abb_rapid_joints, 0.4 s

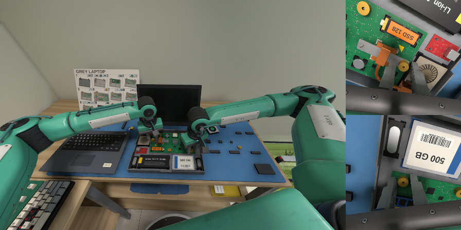R joints 93 49 -103 131 -96 80 74, 419 -179 831, 0 1 -100, -16 99 1, 25. L joints 83 19 -89 102 83 -90 -95, 521 -1 840, 0 0 -100, -3 100 0, 25. Torso joints 535. Base. Camera 137 -20 1334, 73 -17 -66, -23 -97 0
T_ROB_R: MoveAbsJ [92.7,48.9,-103.1,131.2,-96.4,80.0,73.6], vmax, fine, tool0;
T_ROB_R: g_MoveTo 24.5;
T_ROB_L: MoveAbsJ [83.0,19.5,-88.6,102.2,83.5,-90.2,-95.4], vmax, fine, tool0;
T_ROB_L: g_MoveTo 24.5;
Set_torso [535.4];
Set_base [0.0,0.0,0.0];

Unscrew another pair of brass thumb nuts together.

T_ROB_R: MoveAbsJ [92.2,48.9,-102.4,131.2,-96.5,80.6,103.9], vmax, fine, tool0;
T_ROB_R: g_MoveTo 0.0;
T_ROB_L: MoveAbsJ [84.4,19.6,-90.1,102.4,84.3,-89.0,-125.8], vmax, fine, tool0;
T_ROB_L: g_MoveTo 0.0;
Set_torso [534.2];
